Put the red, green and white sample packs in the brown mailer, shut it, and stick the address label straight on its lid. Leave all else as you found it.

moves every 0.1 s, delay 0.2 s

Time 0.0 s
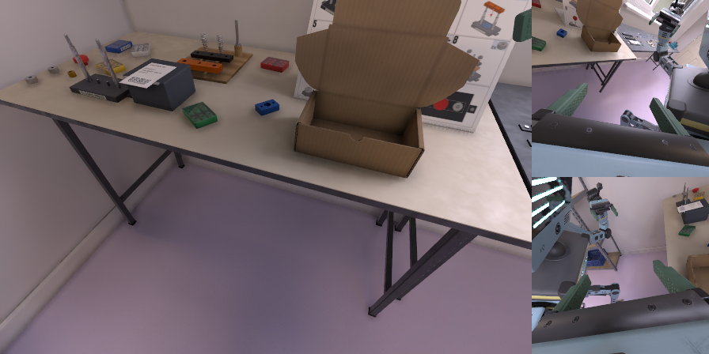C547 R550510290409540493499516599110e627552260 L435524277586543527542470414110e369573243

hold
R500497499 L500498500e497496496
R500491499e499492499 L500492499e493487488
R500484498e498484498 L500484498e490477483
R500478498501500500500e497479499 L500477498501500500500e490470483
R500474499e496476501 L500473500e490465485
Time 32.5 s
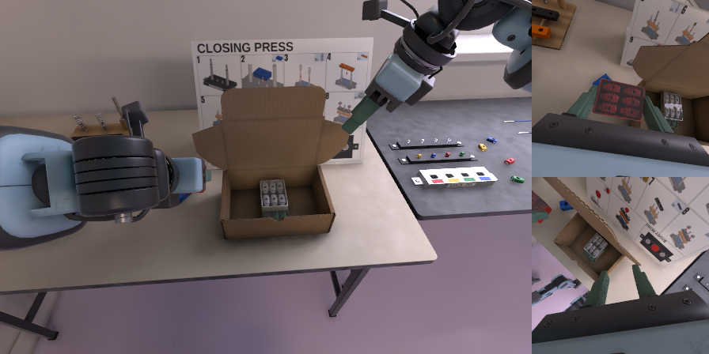C547 R537560343464591520544498590042e610531280 L466582328495573568600499509075e396553285

R508507511499481500500 L554509503e553483521
R507510511499482499500 L553510503499500500500e553492515
R505510510500482499500 L545508503e546499509
R503512508500483500500 L534507502
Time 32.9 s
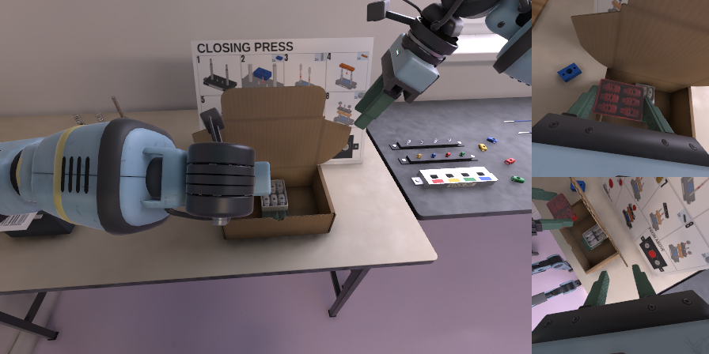C547 R541562348461592507518500598042e605532284 L490585330494574567600499510075e419548295

R501512505500485500500 L520504501500501500500
R500508504500489500500
R500504502500494500500
hold
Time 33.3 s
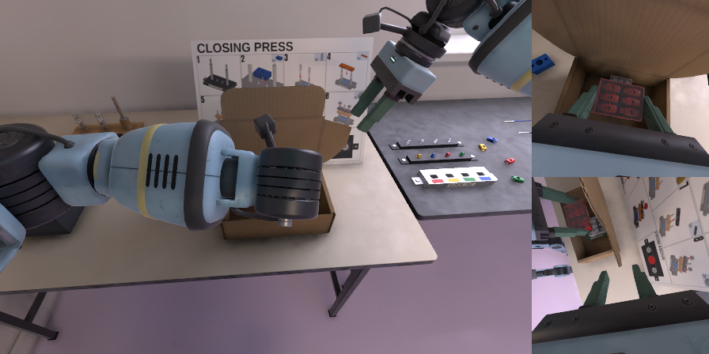C547 R543567351461592499496500600042e600534286 L502588331494575566600500510075e429549296

R500500500
hold
L500500500
L500506504
L500514509500499500500
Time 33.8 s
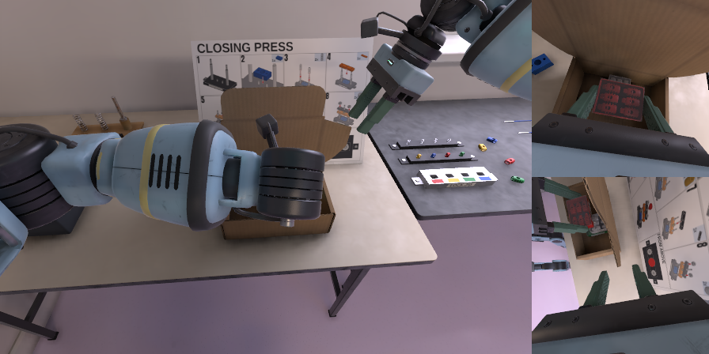C547 R543568352461592496491500600042e599535287 L502588331494575566600500509075e429549296

L499520511
L499523510
L500521507
L500516503500499500515
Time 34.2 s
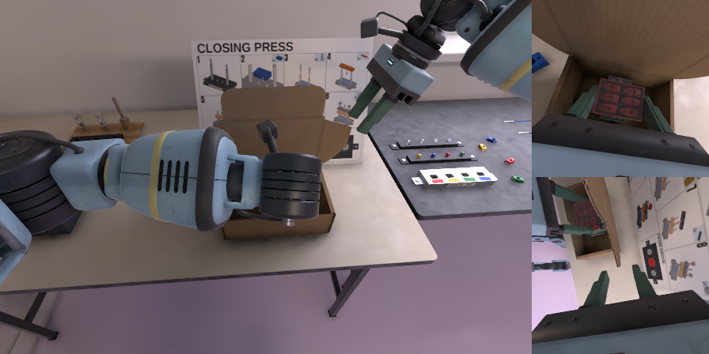C547 R543568352461592496491500600042e599535287 L502595335493575566599500510075e429553295

L500510500
hold
hold
hold
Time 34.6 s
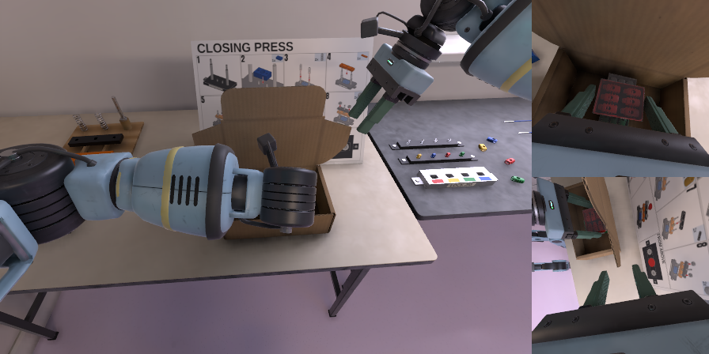C547 R543568352461592496491500600042e599535287 L502601336493575566599500511090e429555295

hold
L500488499
L500477497500501500500
L497472494500502500500
L491474492500504501493
